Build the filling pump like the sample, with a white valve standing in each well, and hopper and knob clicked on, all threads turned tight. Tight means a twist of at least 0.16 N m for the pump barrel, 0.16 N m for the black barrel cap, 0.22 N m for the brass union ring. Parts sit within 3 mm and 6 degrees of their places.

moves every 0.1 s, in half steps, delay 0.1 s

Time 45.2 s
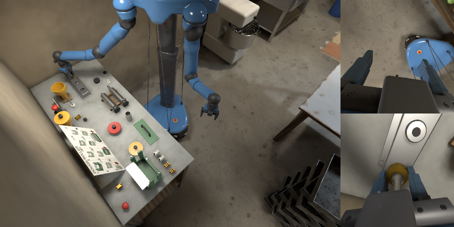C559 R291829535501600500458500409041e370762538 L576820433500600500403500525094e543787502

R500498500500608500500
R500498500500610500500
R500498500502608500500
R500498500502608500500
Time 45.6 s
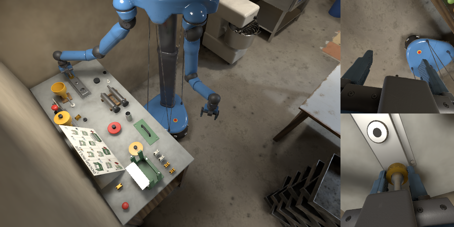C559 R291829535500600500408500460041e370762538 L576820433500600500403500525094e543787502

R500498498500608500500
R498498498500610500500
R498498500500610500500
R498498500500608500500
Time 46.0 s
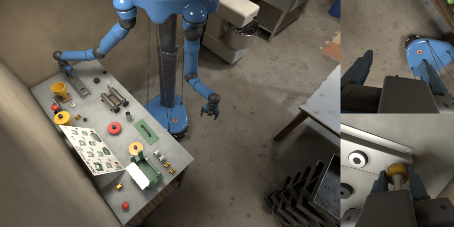C559 R291829535500600500409500541041e371762538 L576820433500600500403500525094e543787502

R498498500500608500500
R496498500500610500500
R496498500500610500500
R496498500500608500500
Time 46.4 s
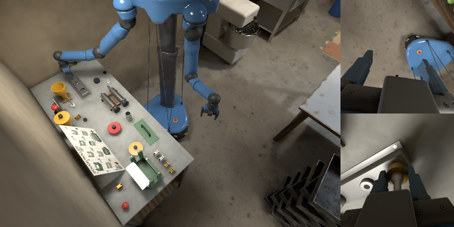C559 R291829535500600500469500595041e371762538 L576820433500600500403500525094e543787502

R496498500500608500500
R496496500500610500500
R496496502502608500500
R496496502502608500500
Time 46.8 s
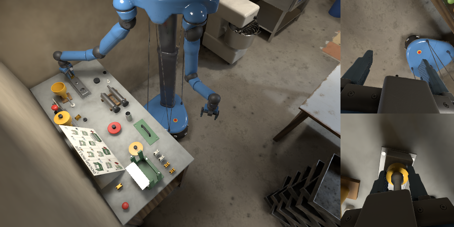C559 R291829535501600500550500587041e371762538 L576820433500600500403500525094e543787502

R496496502502610500500
R498496502502610500500
R498496502502610500500
R498496502502610500500
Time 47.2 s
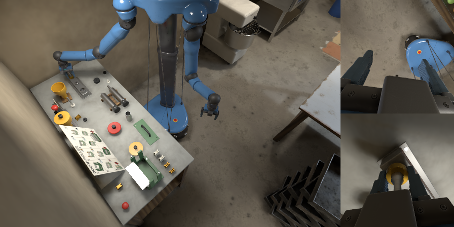C559 R291829534500600500598500521041e371762538 L576820433500600500403500525094e543787502

R498496502502608500500
R498496502500608500500
R500496502500610500500
R500496502500610500500
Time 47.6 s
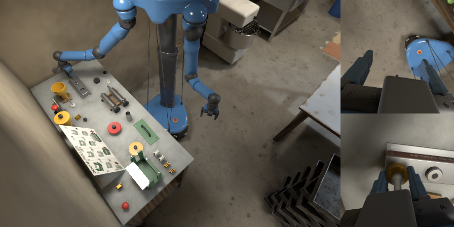C559 R291829534500600500575500433041e370762538 L576820433500600500403500525094e543787502

R500496502500608500500
R500496502500584500500
R500496502500540500500
hold
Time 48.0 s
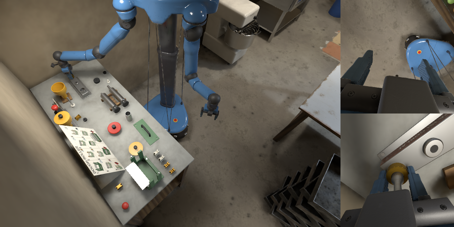C559 R291829535500600500525500403041e370762538 L576820433500600500403500525094e543787502

hold
R500496502500500500511
hold
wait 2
R502500500500492500500
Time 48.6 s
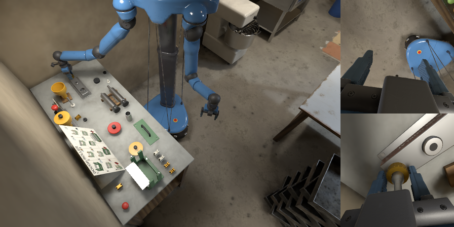C559 R291828535500600500525500403052e370762538 L576820433500600500403500525094e543787502

R502502498500454500500
R502502498500414500500
R500500500500394500500
R500500500500392500500
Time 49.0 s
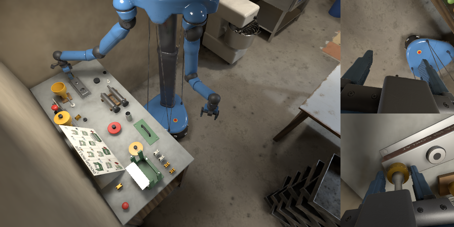C559 R291828535500600500556500417052e370762538 L576820433500600500403500525094e543787502

R500500500500392500500
R502498500500390500500
R500498500500390500500
R500500500500392500500
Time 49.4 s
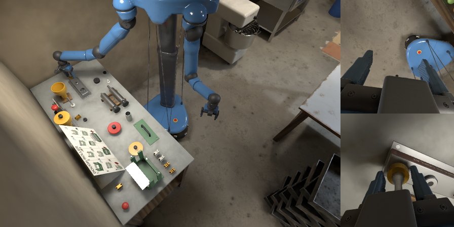C559 R291828535500600500599500486052e370762538 L576820433500600500403500525094e543787502

R500500500500392500500
R500500500500392500500
R500500500500392500500
R500498500500390500500
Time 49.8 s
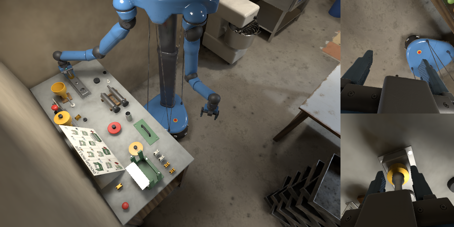C559 R291828535500600500577500564052e370762538 L576820433500600500403500525094e543787502

R502498500500390500500
R502500500500392500500
R500500500500392498500
R500500502500392498500
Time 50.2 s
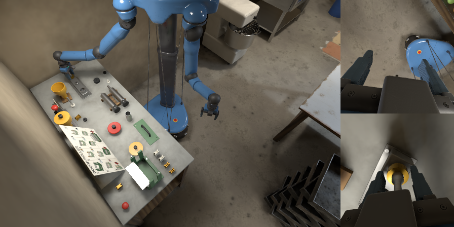C559 R291828535500600500493500600052e370762538 L576820433500600500403500525094e543787502

R500500500500392500500
R500500500500392500500
R500498500500390500500
R500498500500390500500
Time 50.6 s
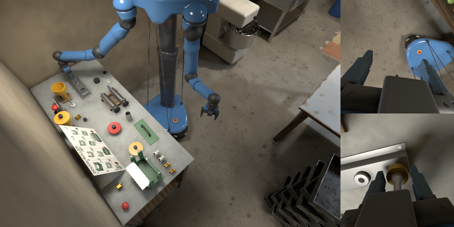C559 R291829535501600500429500570052e370762538 L576820433500600500403500525094e543787502

R500500500500392500500
R500500500498392500500
R500498500498392500500
R500498502500392500500
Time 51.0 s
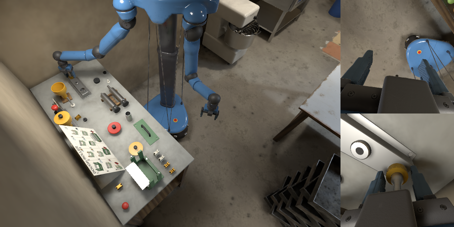C559 R291829535501600500400501493052e370761538 L576820433500600500403500525094e543787502

R500500500500390500500
R500500500500390500500
R500500500500392500500
R500500500500400500479
